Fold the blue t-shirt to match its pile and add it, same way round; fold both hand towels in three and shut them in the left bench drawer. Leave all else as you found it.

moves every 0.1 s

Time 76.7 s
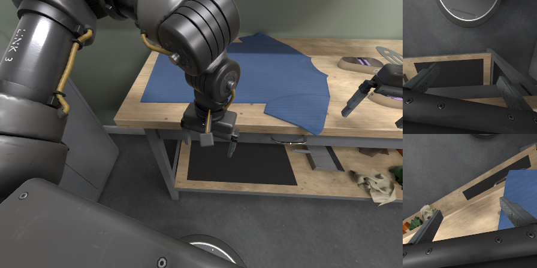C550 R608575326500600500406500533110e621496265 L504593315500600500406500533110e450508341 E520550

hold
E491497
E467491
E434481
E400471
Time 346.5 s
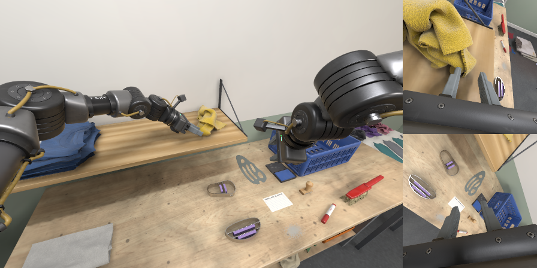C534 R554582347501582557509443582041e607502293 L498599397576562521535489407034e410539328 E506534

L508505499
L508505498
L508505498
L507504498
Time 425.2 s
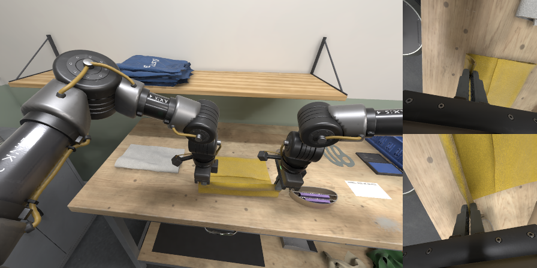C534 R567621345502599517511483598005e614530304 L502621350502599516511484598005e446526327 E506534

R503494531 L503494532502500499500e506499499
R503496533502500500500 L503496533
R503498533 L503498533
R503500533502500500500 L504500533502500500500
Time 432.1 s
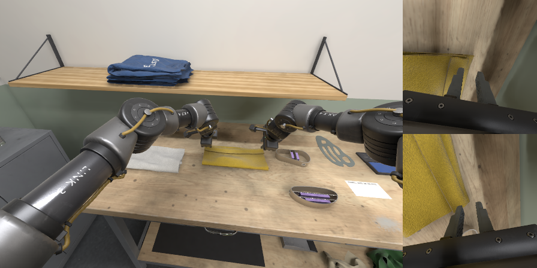C534 R573624409504582557511443582024e595545316 L507625414509582556508443582024e464549329 E506534

hold
R500500499
L500500499
hold
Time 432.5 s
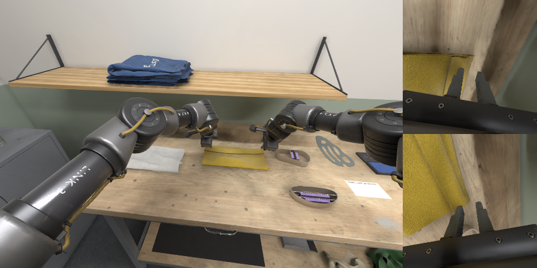C534 R573624408504582557511443582024e596545316 L508625414509582556508443582024e464549329 E506534

hold
hold
R498500496499500500476 L501500497498500500476
R496501491497500500500 L503501493497500501500
R493502486495500500500 L505502487495500501500
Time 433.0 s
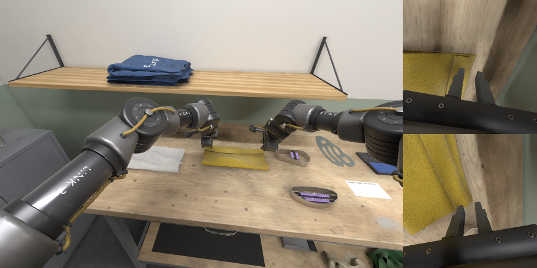C534 R572624406504584555511445583013e596544316 L508625412509584554509446584015e464549329 E506534

R491503483493500500500 L506503483493500501500
R492504482492500500500 L505504482492500502500
R493505481492500500500 L503505482492500502500
R494506480492500501500 L501506481493500502500
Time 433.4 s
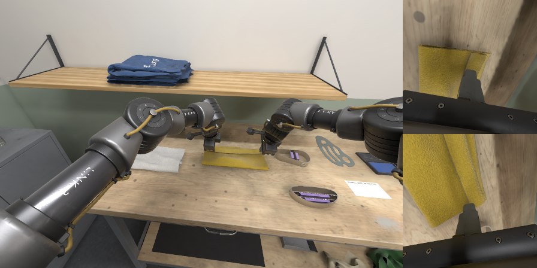C534 R569626398504589545510455588000e594542316 L510627405507589544510455589000e467548328 E506534

R494507480492500501500 L501506480493500501500
R495508480492500500500 L499508480493500501500
R496509482493500500500 L498509481493500501500
R498512487494500501500 L498512487494500501500
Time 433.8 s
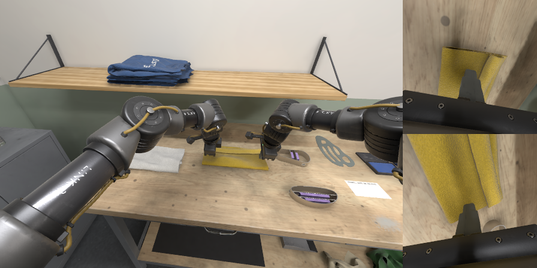C534 R567630391503593536511464593000e595542316 L510630397506593535510464593000e466548328 E506534

R499515493496500501500 L499514493495500501500
R500515497497500500500 L500514497
R500512499 L500511499
L500505499499500500500
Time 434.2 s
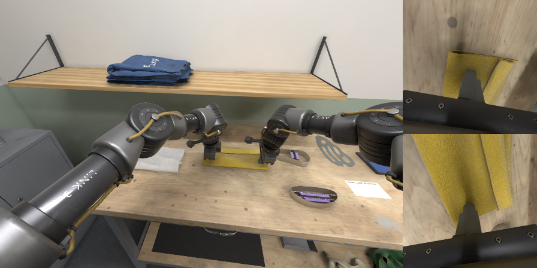C534 R567635389503595532511468594000e593545317 L510635395505595532511468594000e468551327 E506534

R499501499
hold
hold
hold
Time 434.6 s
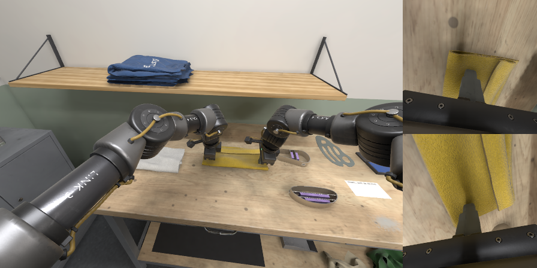C534 R567635389503595533511467594000e593546317 L510635395505595531511468594000e469552327 E506534

hold
R500500500
R500500501 L500500500
hold
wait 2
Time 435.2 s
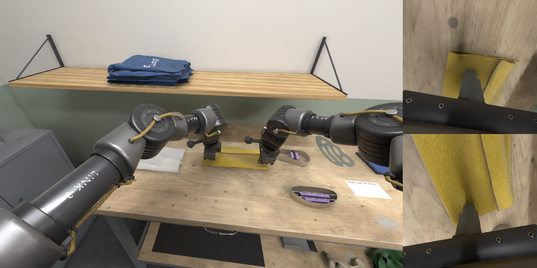C534 R567635390503595532511467594000e593546317 L510635396505595531511468594000e469552327 E506534

R499500495499500500500 L499500495
R498500489498500500500 L499500489499500500500
R498500482497500500500 L498500482497500501500
R497500477497500501500 L497500478496500501500
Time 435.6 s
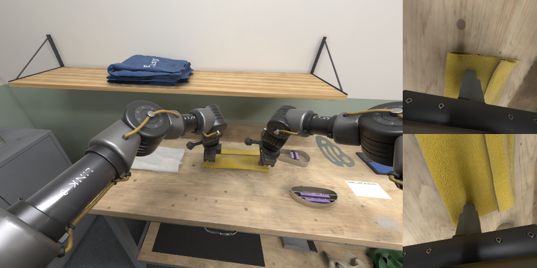C534 R567636385503595530511470595000e595545317 L510636391504595530511470595000e466550328 E506534

R497500475497500501500 L497500475496500501500
R497501475496500500500 L497500475496500500500
R497501475495500500500 L496500475496500501500
R496501475495500500500 L496500475496500501500
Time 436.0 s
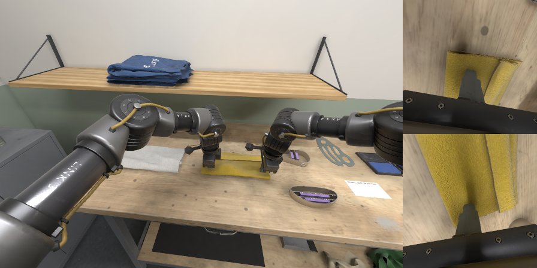C534 R566636375502597525511474596000e599543315 L508636381504597525511475596000e459547330 E506534

R497500475496500500500 L497500474496500501500
R497500475496500501500 L497500475496500500500
R497500475496500501500 L497500475496500501500
R497501475496500500500 L497501475496500501500
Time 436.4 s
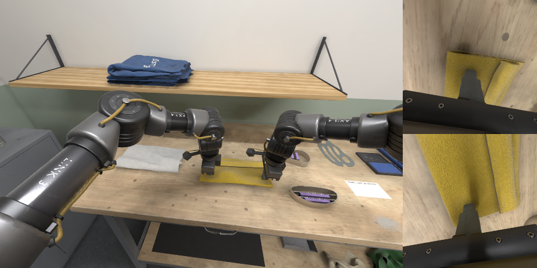C534 R564636365502598520511480597000e603542313 L507636371503598520511480597000e455545331 E506534

R497501475496500500500 L497501475496500501500
R497501475496500500500e505496497 L496501475495500500500
R496500475496500501500e504494497 L497500475496500500500
R497500475496500501500e504495497 L496500475496500501500
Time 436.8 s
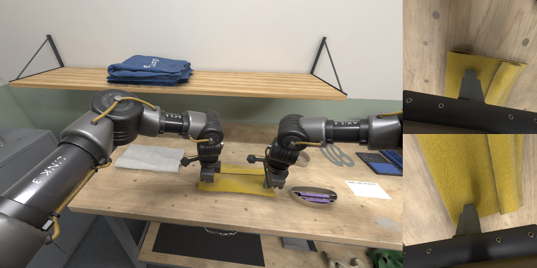C534 R563636354502599515511485598000e606540311 L506636360502599514511485598000e451545331 E506534

R497501475496500500500e506499497 L497500475496500501500
R497501475496500500500 L497501475496500501500
R497501480496500500500 L498501480497500501500
R498500486 L498500486497500500500
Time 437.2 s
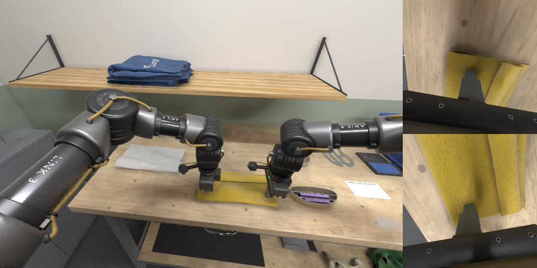C534 R562637345501599510511490599000e608540311 L505636351501600510511490599000e449545332 E506534

R499500492 L499500492
hold
hold
hold
hold
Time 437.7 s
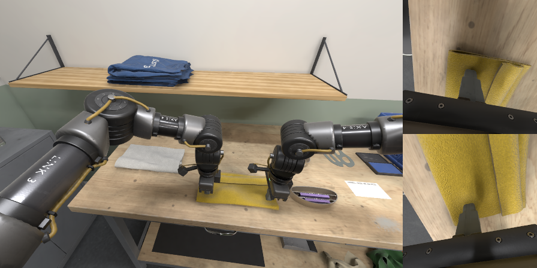C534 R562637343501600509511491599000e608540310 L505636349501600508511492599000e449545332 E506534

R501497501499500500524 L500497501500500500524
R501494502 L499494502
R502490505 L499491504
R503488506 L499490505
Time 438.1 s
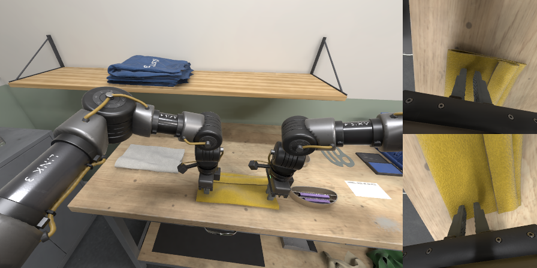C534 R562634344501600508511492599023e608538310 L504634350501600508511492599022e448543332 E506534

R503490508 L498490507
R503493509 L498493508
R504495512 L498495510
R504496514 L498496511499500500500
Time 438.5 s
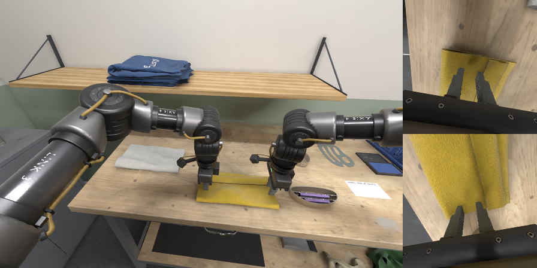C534 R564631348501600508511492599024e608537310 L504631354501600508511492599024e448542331 E506534

R505497515499500501500 L498496513
R505497515 L499497513
R504498514 L499499512499500500500
R504500513 L499500512
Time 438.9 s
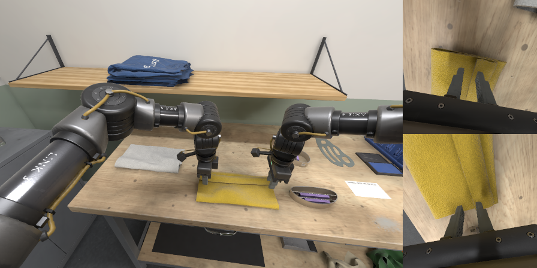C534 R566630355500600507511493599024e606537310 L503630359501600506511494599024e449541331 E506534

R504503513499500500500 L498503512499500501500
R504506513498500500500 L498506511499500501500
R503509509 L499509507
R501511504 L500511504
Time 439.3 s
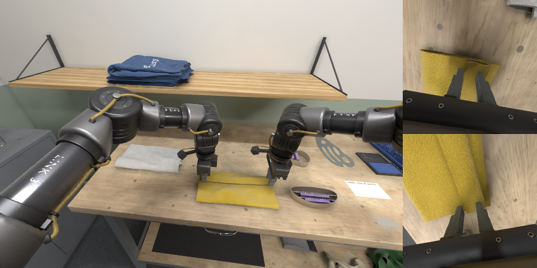C534 R567633359500600505511495599024e604539312 L502633363500600505511495599024e452543331 E506534

R500510501 L500510501500500500500
R500508500 L500508499
R500505499
L500502500
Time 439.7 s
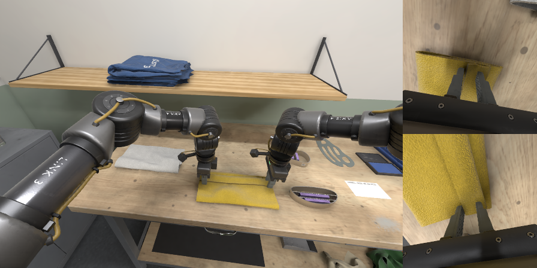C534 R567636359501600505511495599024e603541313 L503636363500600505511495599024e452546331 E506534

hold
hold
R500500501500500500494 L500500501500500500494
R501500502 L500500502
R501501502 L500500502
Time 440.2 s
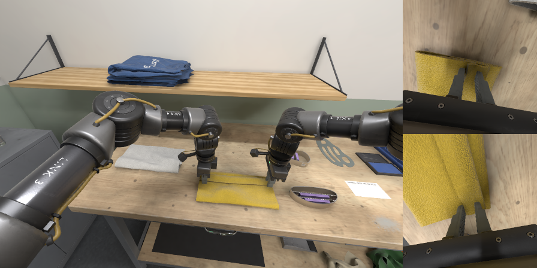C534 R567635360501600505511495599018e603541313 L503636363500600505511495599018e452546331 E506534

R500501502500500500494 L500500502500500500494
R500500503 L500500502500500500494
R500500503500500500496 L500500503500500500495
R500500503 L500500503500500500496
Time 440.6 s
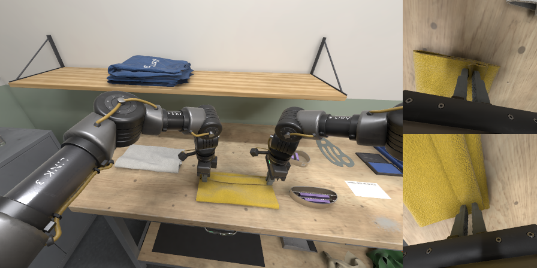C534 R567636361500600505511495599009e603541313 L503635364500600505511495599007e453546331 E506534

R500500502500500500497 L500501502500500500497
L500501501500500500497
R500500500500500500497
hold
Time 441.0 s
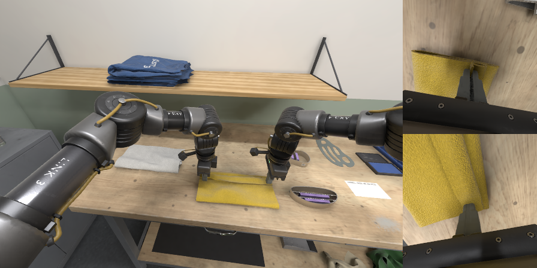C534 R567635361500600505511495599000e602541313 L503636365500600505511495599003e453546331 E506534

hold
R500495499
R500490498
R500492498
R500497499
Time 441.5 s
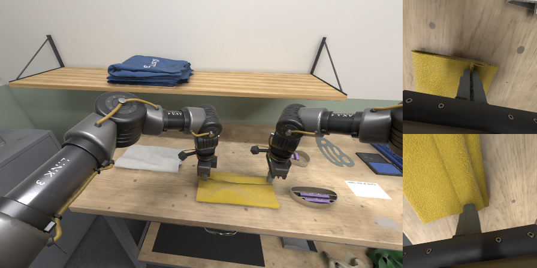C534 R567633360500600505511495599000e603540313 L503636365500600505511495599003e453546331 E506534

hold
hold
R499499497500500500528 L500500500
R499499494
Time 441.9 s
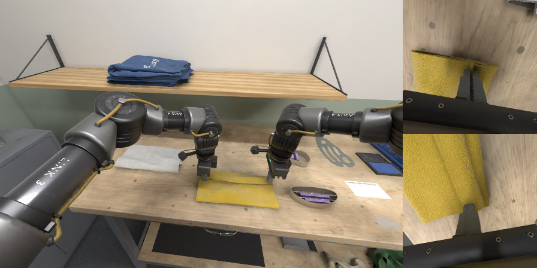C534 R567633360500600505511495599000e603539313 L503636365500600505511495599003e453546331 E506534

R499498493
R500498494
R499499496
hold
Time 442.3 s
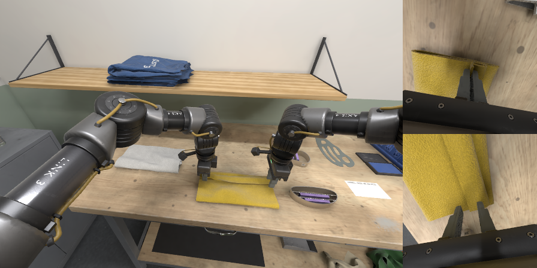C534 R567632358500600505511495599028e605539312 L503636365500600505511495599003e453546331 E506534

hold
hold
R500502501
R500504502501500499500
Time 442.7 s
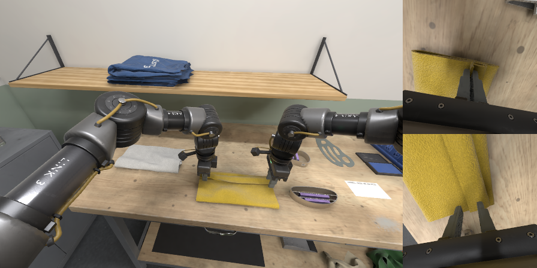C534 R567633358500600505511495599028e604539312 L503636365500600505511495599003e453546331 E506534

R501506503503500499500
R500507504504500500500
R501506503503500500500
R500505502502500500500
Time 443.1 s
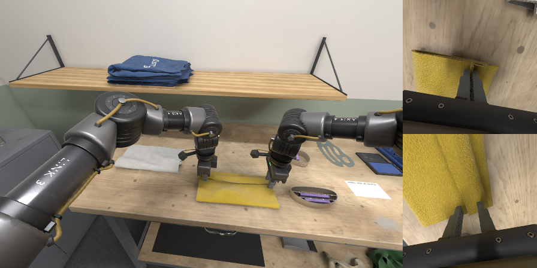C534 R567635359501600510511490599028e605541312 L503636365500600505511495599003e453546331 E506534

hold
hold
hold
R501500501500500500494
R501500503499500500500
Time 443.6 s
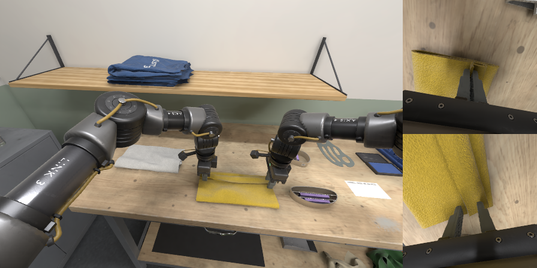C534 R567636359501599510511490599023e605541312 L503636365500600505511495599003e453546331 E506534

R500501503499500500494
R500501503499500500500
R500501503499500500494
R500500503498500500500
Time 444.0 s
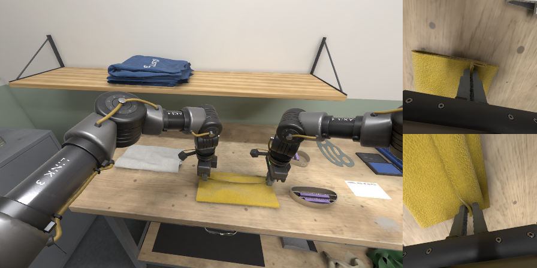C534 R567636361501600509511491599012e604541313 L503636365500600505511495599003e453546331 E506534

R500501502498500500497
R501500503
R501500502500500500497
R500500501
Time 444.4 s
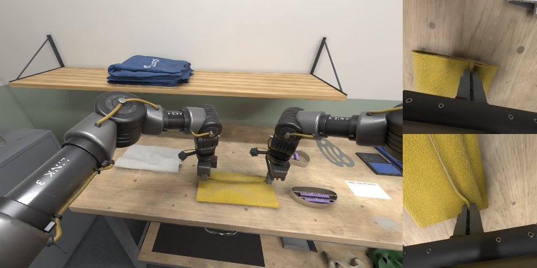C534 R568636362501600507511493599003e603542313 L503636365500600505511495599003e453546331 E506534

hold
hold
R500497501 L500498501500500500490
R501494501499500500490 L500494501e501494499
R501491503 L500491502e502490498
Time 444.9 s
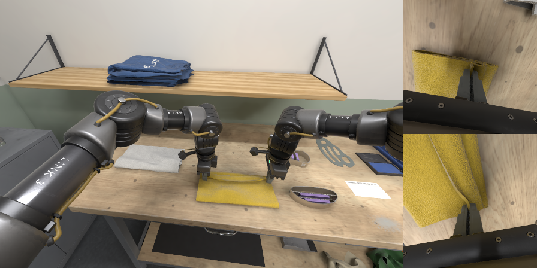C534 R568635362501600507511493599003e602541313 L503634365500600505511495599003e453545331 E506534

R501490504499500500500 L500490503e502490498
R501490506 L500491505e501495499
R501492508 L500492507
R502495510 L500495509501500500500
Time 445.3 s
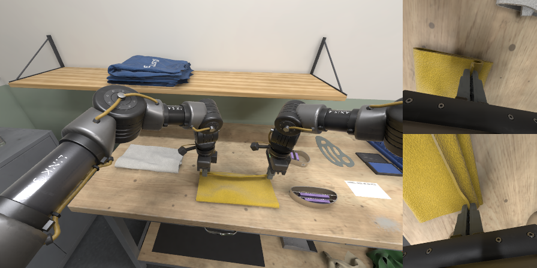C534 R568631364501600506512494599003e601539314 L503631367501600505511495599003e454543331 E506534

R503496512501500500500 L501496512
R502497512 L501498513502500500500
R502500512 L501500513
R501503511501500499500 L501503512
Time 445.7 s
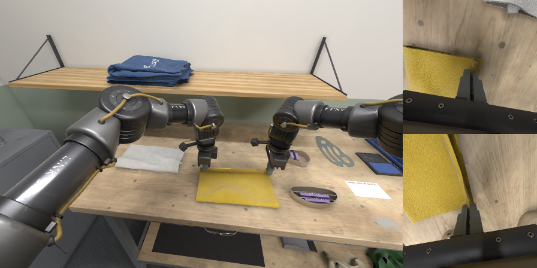C534 R569630369501600507512493599003e597539315 L503630372501600507511493599003e457543330 E506534

R502505511502500499500 L501505512501500500500
R502507510 L501507511
R501508507501500500500 L501508509502500500500
R501508505 L501507506
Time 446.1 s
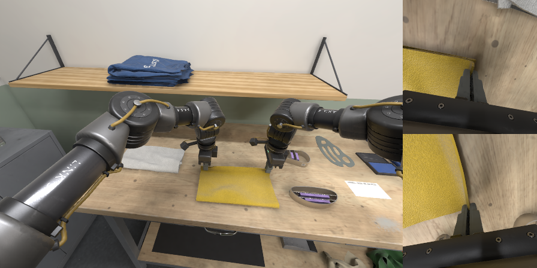C534 R569633373501600508511492599003e595541316 L504633376501600508511492599003e461546329 E506534

R501506504 L500506504
hold
L500501501
hold
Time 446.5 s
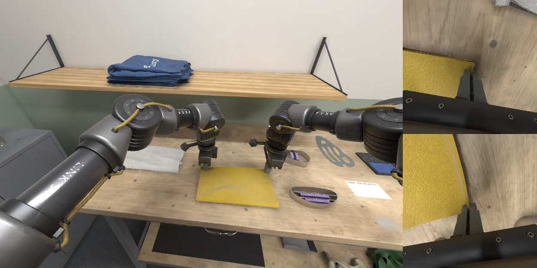C534 R570634374501600509511491599003e594543316 L504634378501600509511491599003e462547329 E506534

hold
hold
hold
R500500500500500500517 L499500500500500500517
hold
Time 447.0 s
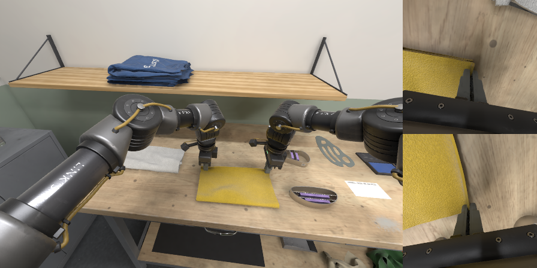C534 R570634374501600509511491599005e594543316 L504634378501600509511491599003e462547329 E506534

R500500501501500500500 L500500501
L501500501501500499500
R500500501501500500500
L499499500501500500500
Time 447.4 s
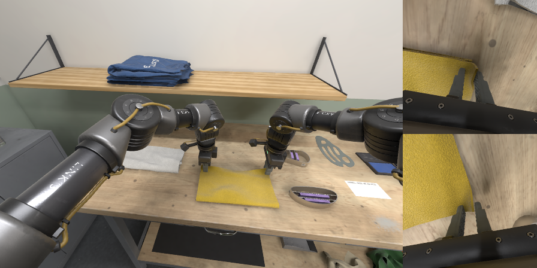C534 R570634375501600510512490599020e595543316 L504634378501600509511490599020e461547329 E506534

L499499500
hold
hold
R500499503502500500500 L500500504501500500500
R501499507503500499500 L501500508503500500500
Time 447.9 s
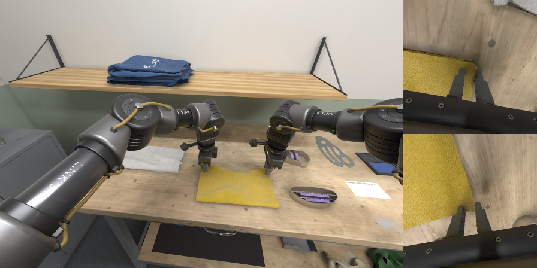C534 R570634375501599511512489599020e595543316 L504634379501599510511490599020e461547329 E506534

R502499512504500499500 L502500512504500499500
R501500516505500499500 L502499515505500499500
R502498517506500499500 L502498517506500499500
R502496516506500499500 L502496516506500499500
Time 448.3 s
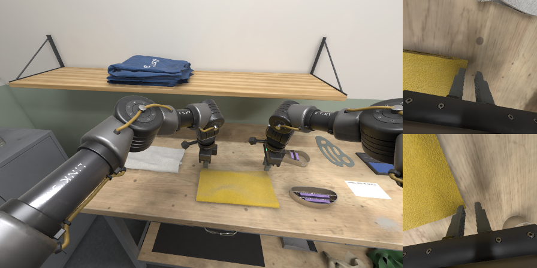C534 R570634381503598517511483598020e594543317 L504634385502599517511483598020e463548329 E506534

R502493511505500500500 L501493511505500499500
R501490505504500500500 L500490505504500500500
R501486502503500500500 L499487502503500500500
R501483501503500500500 L499484502503500500500
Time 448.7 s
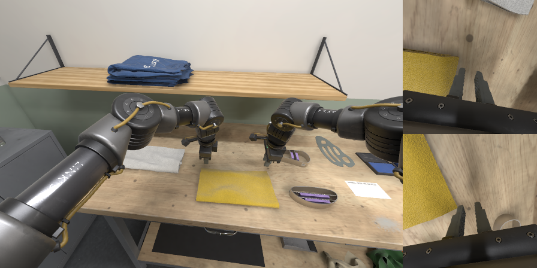C534 R571630384503597523511477597020e595542316 L504630388502597523511477597020e461546329 E506534

R501484501 L499485501
R502488500502500499500 L498488501501500500500
R501493500 L499493501501500499500
hold
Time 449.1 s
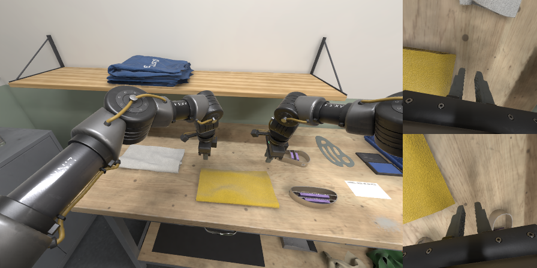C534 R571625385503596526511474596020e597538315 L504625388503597525511475596020e459542329 E506534

hold
hold
R500500499500504501514 L500500499500504501514
R500500499500508502500 L500500498500508503500
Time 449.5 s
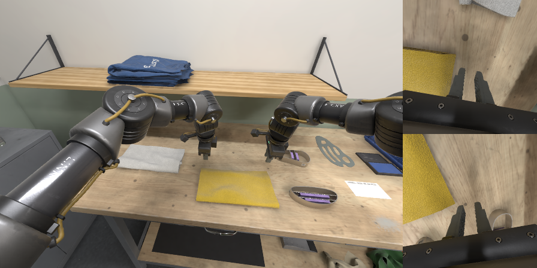C534 R571625384503597526513474596020e597538315 L504625388503597525513475596020e459542329 E506534

R499500498500513504500 L499500497500513504500
R498500497500517505500 L499500497500517504500
R499500496499519505500 L498500497500519505500e498490498
R499500496499520505500 L498500497500520505500
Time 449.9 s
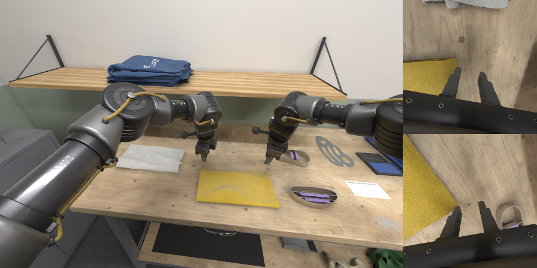C534 R571625383503597525536476590034e597540315 L504625387503597524535476590034e459540329 E506534

R499500496500519505500 L498500496499520505500
R499501496500519505500 L498500496499519505500
R499501497500519505500 L499500497500519505500
R499500497500519505500 L499500497500519504500
